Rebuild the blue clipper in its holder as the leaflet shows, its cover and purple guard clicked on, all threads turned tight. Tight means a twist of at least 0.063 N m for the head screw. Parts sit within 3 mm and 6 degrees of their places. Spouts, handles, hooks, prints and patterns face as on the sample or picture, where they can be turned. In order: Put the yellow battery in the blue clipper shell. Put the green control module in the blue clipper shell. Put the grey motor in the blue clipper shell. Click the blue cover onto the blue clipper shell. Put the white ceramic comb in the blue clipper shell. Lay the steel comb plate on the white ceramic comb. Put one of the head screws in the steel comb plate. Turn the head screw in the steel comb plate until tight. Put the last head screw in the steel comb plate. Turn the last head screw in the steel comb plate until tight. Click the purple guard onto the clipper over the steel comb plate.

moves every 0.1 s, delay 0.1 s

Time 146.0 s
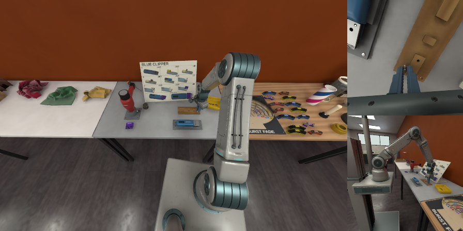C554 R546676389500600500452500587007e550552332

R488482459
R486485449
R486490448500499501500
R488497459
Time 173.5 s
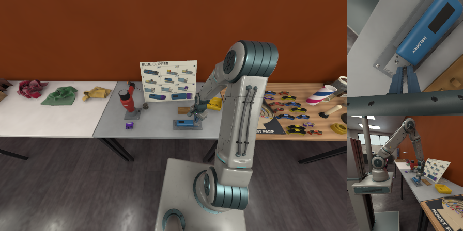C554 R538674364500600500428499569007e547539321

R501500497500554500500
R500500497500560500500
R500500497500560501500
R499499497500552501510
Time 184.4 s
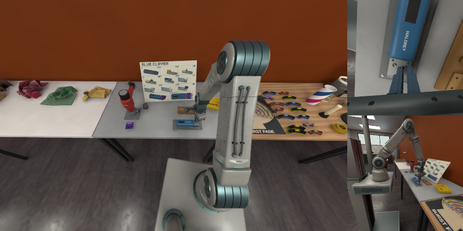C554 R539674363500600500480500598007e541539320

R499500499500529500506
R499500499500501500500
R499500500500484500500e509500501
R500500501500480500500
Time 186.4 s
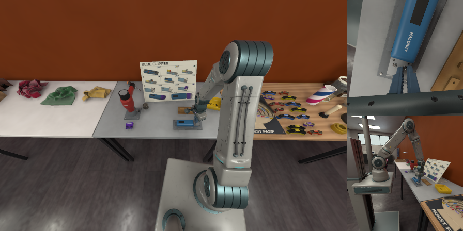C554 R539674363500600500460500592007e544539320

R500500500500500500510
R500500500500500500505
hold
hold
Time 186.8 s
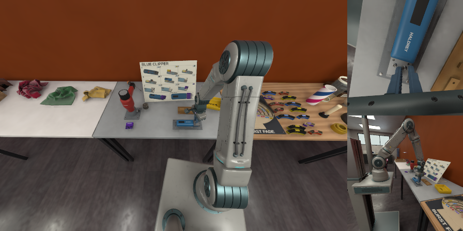C554 R539674363500600500460500592012e544539320

hold
R500500500500495500500
R500500500500488500488
R500500500500487500500
hold
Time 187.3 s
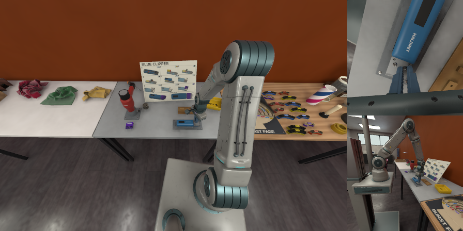C554 R539674363500600500451500587007e544539320

R500500499500505500500
R501500499500517500500
R501500499500525500500
R501500499500528500500
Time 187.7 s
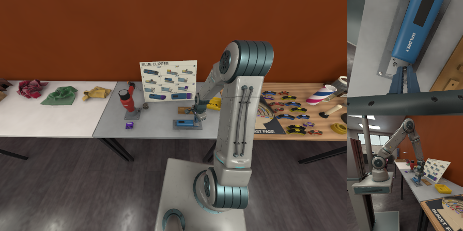C554 R539674363500600500461500592007e544539320

R500500500500498500500
hold
hold
hold
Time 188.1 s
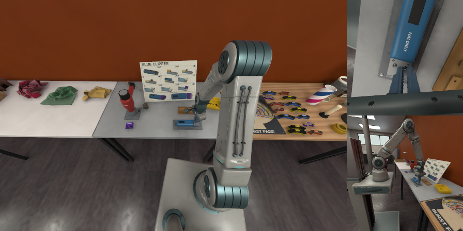C554 R539674363500600500464500593007e543539320

hold
R501500499500509500500
R501500499500519500500
R501500499500524500500
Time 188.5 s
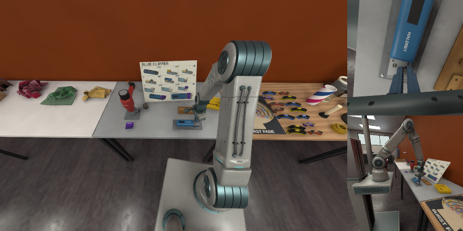C554 R539674363500600500471500596007e543539320

R500500500500522500500
R500500500500515500500
hold
hold
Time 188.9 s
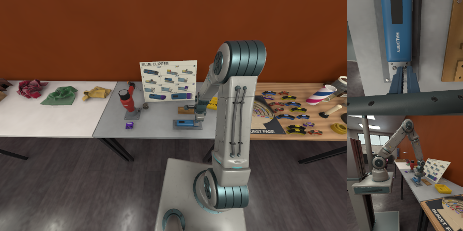C554 R539674362500600500495500600007e540539320

hold
R500500500500500500510
R500500500500500500506
hold
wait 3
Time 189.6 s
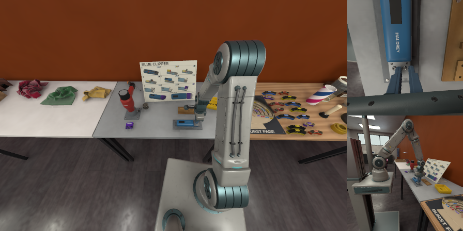C554 R539674362500600500496500600013e539539320

R497496499500501501500
R492490498500503502500
R480484497500507504500
R462482495501513507500
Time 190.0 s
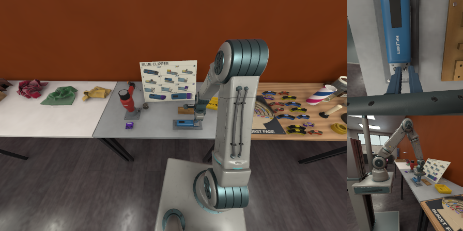C554 R537672362498600500499500600013e540538319

R446482493501518510500
R436485492502521512500
R432488494503523513500
R430492495504523513500
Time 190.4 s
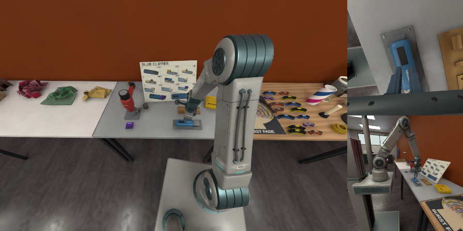C554 R516665359485599504524500597013e536533312

R430494497505523513500
R431497497506523512500
R432498498507523512540
R432499498507523511540
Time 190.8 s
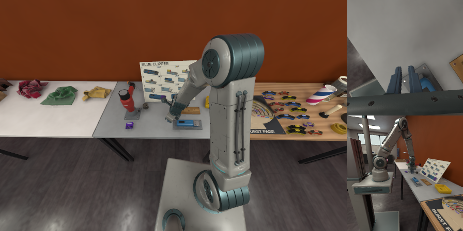C554 R488663358473595518554499584013e529532309

R432500498508523511540
R432501498509524510522e464512502
R433502498510524509500
R433502499511524508500
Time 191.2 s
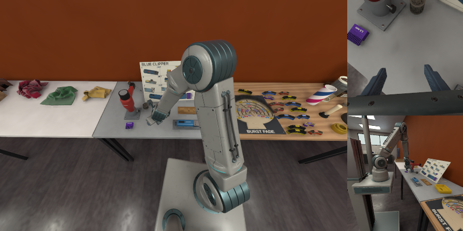C554 R462663357470587538578500562074e518535310

R434503499511524507500
R436503499512524506500
R438504499512523505500
R442507499511522503500
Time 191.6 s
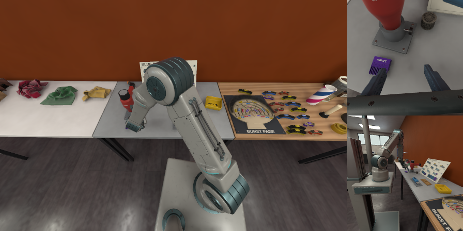C554 R436665356479577560594500533074e497544308

R453508500510519502500
R467507500507514501500
R482504501505508501500
R493501501
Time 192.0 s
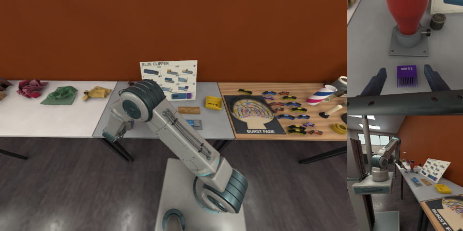C554 R419668356493569572599500510074e479558305

R498500501501501501500
hold
R501500500500500500500
hold
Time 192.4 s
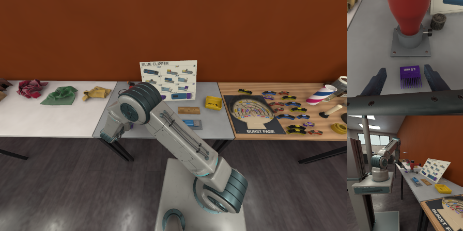C554 R418668356494568573600500508074e476560305

hold
R502505503
R504512505
R505520508
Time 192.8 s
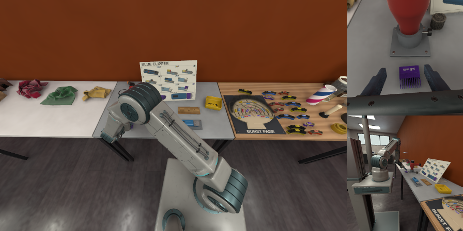C554 R418669357494568573600500508074e476560305

R505522509
R504521509
R502515507
R500508503
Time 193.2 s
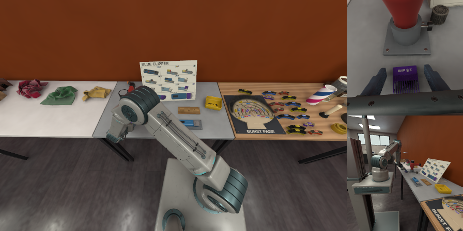C554 R420677360494568573600500508074e474565308

hold
hold
R500500500500500500460
R500500500500500500460
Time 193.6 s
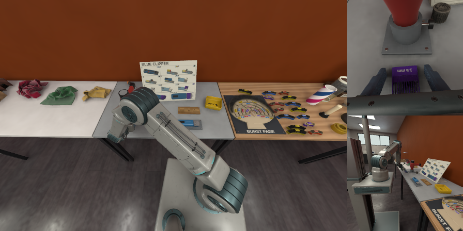C554 R420679361494568573600500508074e474567308

R500500500500500500460
R501500500500500500490
R501500500500500500490
R500500500500500500490
R500500500
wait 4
R503493499499498500500
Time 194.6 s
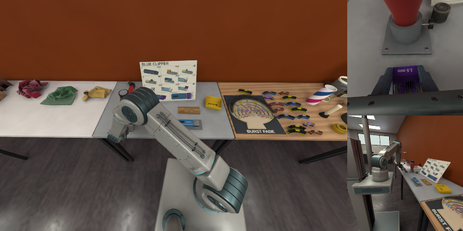C554 R420679361494568573600500508048e474567308

R509485499497495500500
R522477501494489499500
R536475504490483498500
R548474509488478497500
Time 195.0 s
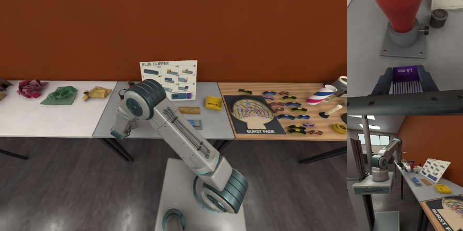C554 R425673361487572568598500518048e480560309

R554473514488475496500
R557474517490475495500
R558476518492476495500
R559478517493476495500
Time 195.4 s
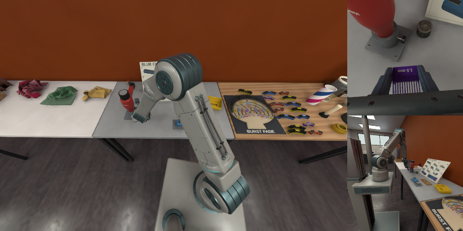C554 R449661367471583547585500553048e507540311

R561480517495477495500
R562481514496478497500
R563484512498479498500
R564487508499479499500
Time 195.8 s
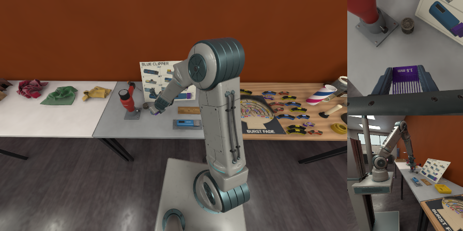C554 R470654372463587533567500574048e522534311

R563490503500480500500
R563494497501481502500
R564498492502481503500e562502498
R564505486502481505500e564507498
